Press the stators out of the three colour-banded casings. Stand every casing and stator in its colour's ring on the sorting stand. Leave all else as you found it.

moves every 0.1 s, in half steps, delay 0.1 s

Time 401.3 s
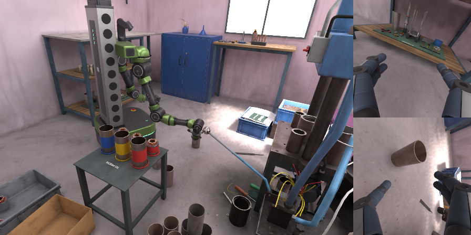C526 R552729623525563574546425548090t500446645i512553647m488553646e466677621 L399724827406522526522481596105t500562645i512439647m488439646e391677742

R419582400451436528500
R417570394452436532500
R417558389453438534500
R419544386454438536500
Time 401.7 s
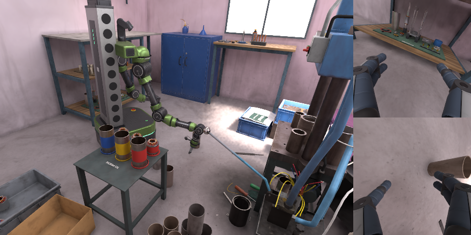C526 R536745605485583554530451582090t500446645i512553647m488553646e470675619 L399724827406522526522481596105t500562645i512439647m488439646e391677742

R419532386455438538500
R422520383455438542500
R427510383457440544500
R431498385456442546500
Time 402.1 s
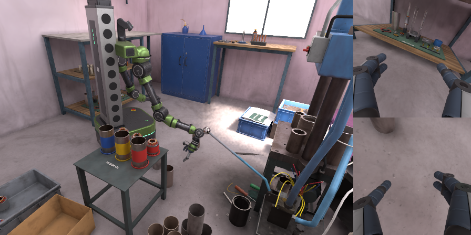C526 R522751586453585524507477597090t500446645i512553647m488553646e472674619 L399724827406522526522481596105t500562645i512439647m488439646e391677742

R436490389458442545500
R441484395458442545500
R449480400459442547500
R456476407459442547500
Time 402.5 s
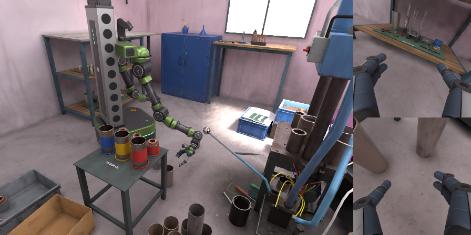C526 R511749568431571487479497598090t500446645i512553647m488553646e472674619 L399724827406522526522481596105t500562645i512439647m488439646e391677742

R461472416460442549500
R465474425460442549500
R470476436462440549500
R475484449464440548500
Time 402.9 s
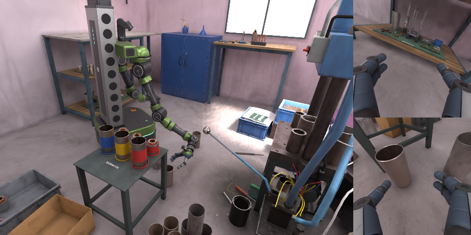C526 R504745553425544451449507586090t500446645i512553647m488553646e469675620 L399724827406522526522481596105t500562645i512439647m488439646e391677742

R477490463469440548500
R480498475473446540500
R483504487481456533500
R490504495487472520500
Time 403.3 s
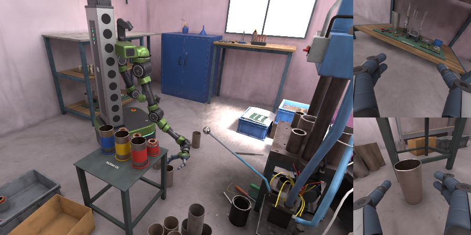C526 R501743547437516424423503564090t500446645i512553647m488553646e462678623 L399724827406522526522481596105t500562645i512439647m488439646e391677742

R494502499
R497500499
hold
hold
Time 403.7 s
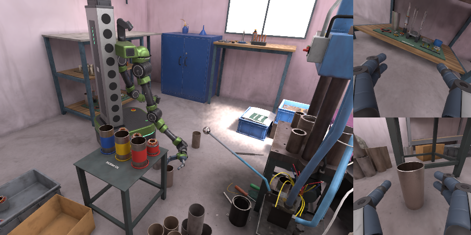C526 R500743546443509418418500557090t500446645i512553647m488553646e459679624 L399724827406522526522481596105t500562645i512439647m488439646e391677742

hold
hold
hold
R502500499
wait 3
R483508473
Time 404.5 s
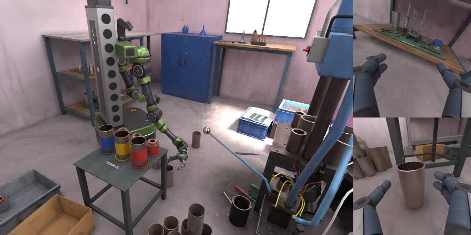C526 R500743546443509418418500557090t500446645i512553647m488553646e459679623 L399724827406522526522481596105t500562645i512439647m488439646e391677742

R469516446
R455522424
R449520419t500504500i500496500m500495500
R448516424t500512500i500488500m500488500
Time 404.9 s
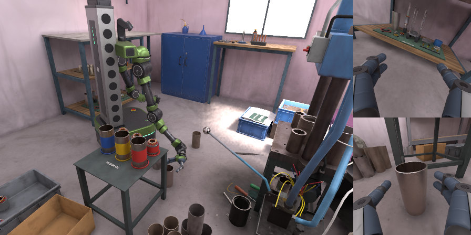C526 R497745540443508418418500557090t500446645i512553647m488553646e460679621 L399724827406522526522481596105t500562645i512439647m488439646e391677742

R453512433t500512500m500488500
R461508444t500511500i500488500m500489500
R470504455t500508500i500494500m500493500
R480502472t500521496i500484498m500483498
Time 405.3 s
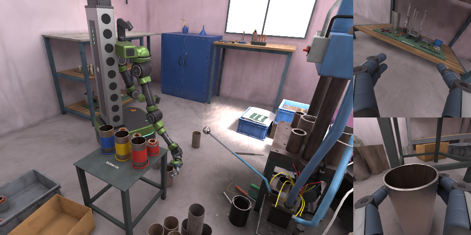C526 R489748528443509418418500557067t500458646i512542647m488542646e459678616 L399724827406522526522481596105t500562645i512439647m488439646e391677742

R490500485t500501500i500498500m500499500
hold
Rt500498502i500497501m500498501
Rt500500501i500495500m500495500
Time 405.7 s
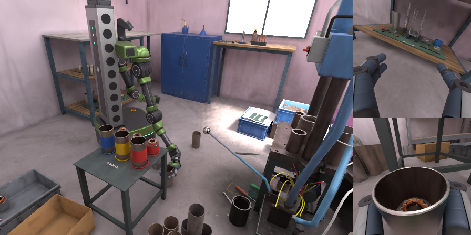C526 R486748525443509418418500557053t500465645i512535646m488535646e459678614 L399724827406522526522481596105t500562645i512439647m488439646e391677742

Rt500501500i500495500m500495500
Rt500498500i500495500m500495500
Ri500501500m500495500
Rt500499500i500501500
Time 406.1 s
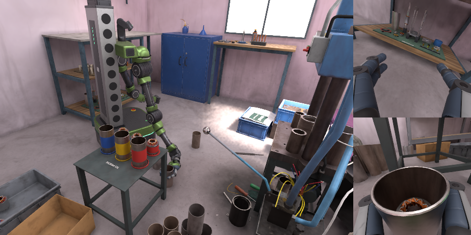C526 R486748525443509418418500557049t500464646i512531647m488531646e459678614 L399724827406522526522481596105t500562645i512439647m488439646e391677742

Rm500495500
Rt500507499i500494499m500496499
Rt500521494i500483496m500487496
Rt500533488i500474492m500478492
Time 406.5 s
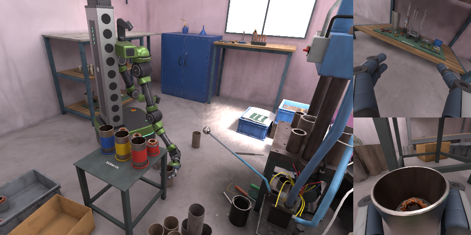C526 R486748525443509418418500557047t500464646i512531647m488526646e459678614 L399724827406522526522481596105t500562645i512439647m488439646e391677742

Rt500531487i500476491m500476491
Rt500528489i500483495m500479493
Rt500526490i500486497m500481494
Ri500488498m500482495
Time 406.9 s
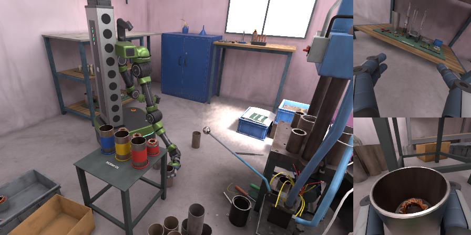C526 R486748524443509418418500557029t500473643i512519642m488520643e459678614 L399724827406522526522481596105t500562645i512439647m488439646e391677742

Ri500487497
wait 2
R500492500
R500484500
R500470500
R506452501500500500500
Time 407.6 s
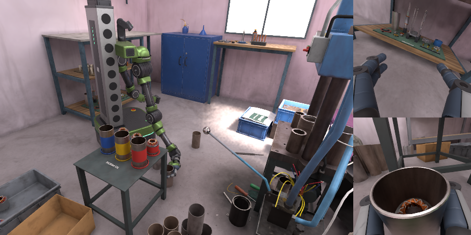C526 R486748525443509418418500557029t500473643i512519643m488520643e458678615 L399724827406522526522481596105t500562645i512439647m488439646e391677742

R528438515497496499500i500484496
R554430537494492499500
R575438559493488500500
R586450574492486498500
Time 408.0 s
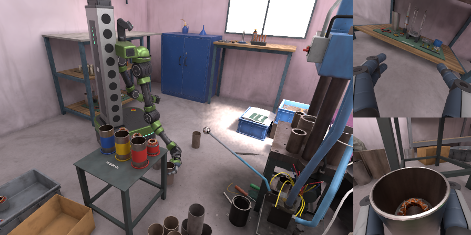C526 R489741527444506417417500556029t500473643i512519643m488520643e453680620 L399723827406522526522481596105t500562645i512439647m488439646e391677742

R587466582493482497500
R587476587496478498500
R588484589498474497500
R587492590501468497500
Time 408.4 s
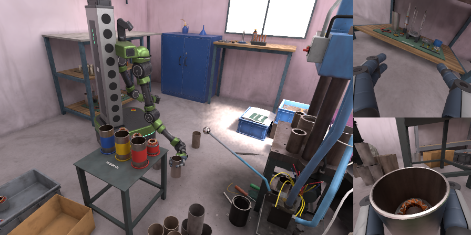C526 R501735537451501413413503549029t500473643i512519642m488520643e453680624 L399724827406521526522481596105t500562645i512439647m488439646e391677742

R588500589503464498500
R588504589506460499500
R589508586509456499500
R589512586511456498500
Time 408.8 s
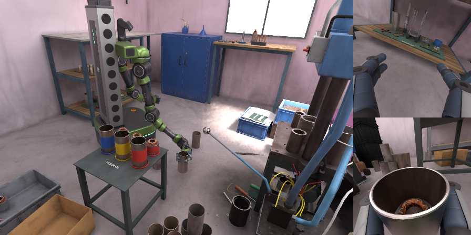C526 R518735553469500405405503531029t500473643i512519642m488519643e454681628 L399724827406521526522481596105t500562645i512439647m488439646e391677742

R586516585512456500500
R585518586513456501500
R576518580514460503500
R563516571512464504500
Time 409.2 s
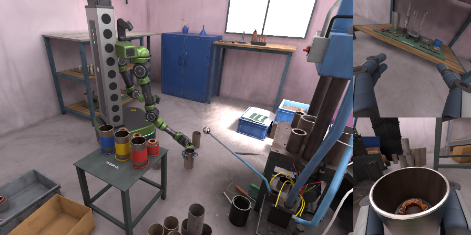C526 R532739567493503400400501507029t500473643i512518642m488519643e454681630 L399724827406521526522481596105t500562645i512439647m488439646e391677742

R541522547
R522526524507486500500
R510528508
R504524500
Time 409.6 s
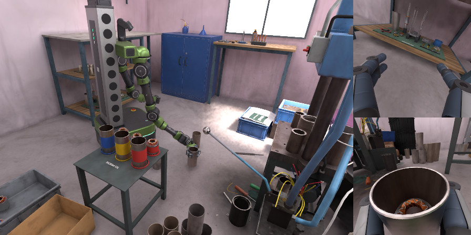C526 R541743576508506401400500492029t500473643i512518642m488519643e456680632 L399724827406521526522481596105t500562645i512439647m488439646e391677742

R502518499
R502516499t500520493i500489497m500487496
Rt500507498i500496499m500495499
R502504499t500499500i500501500m500501500
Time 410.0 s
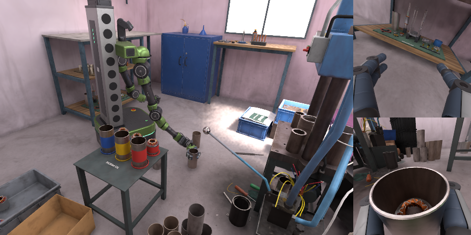C526 R541747576510506401400500490029t500473643i512518642m488519643e461679632 L399724827406521526522481596105t500562645i512439647m488439646e391677742

Rt500499500i500502500m500502500
Rt500498500i500503500m500503500
Rt500498500i500503500m500503500
Rt500487502i500518503m500517502
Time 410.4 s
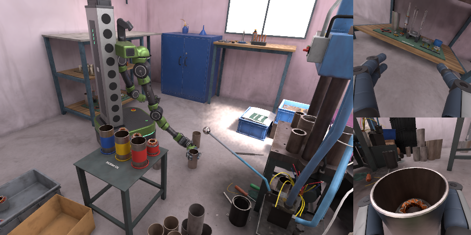C526 R542748575510507401400500490036t500469643i512522643m488523644e462679631 L399724827406522526522481596105t500562645i512439647m488439646e391677742

Rt500475502i500531503m500530502
Ri500536502m500535501
Rt500488500i500529499m500521500
Rt500498500i500507500m500505500
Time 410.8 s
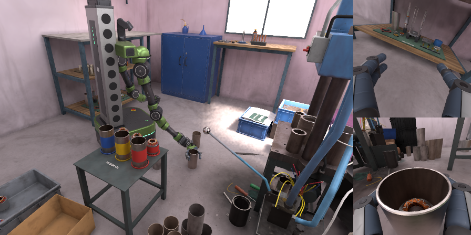C526 R542747576510508401400501490072t500453645i512542646m488542646e462679631 L399724827406522526522481596105t500562645i512439647m488439646e391677742

Ri500495500m500496500
Rm500495501
hold
hold
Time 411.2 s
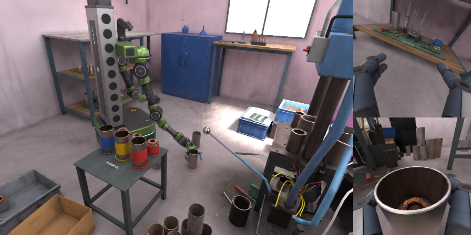C526 R542748576509509401400500491090t500447645i512555646m488553646e461679631 L399724827406522526522481596105t500562645i512439647m488439646e391677742

hold
R499498506t500492500i500507500m500508500
R499498513t500491500i500508500m500509500
R496496524
R496496535
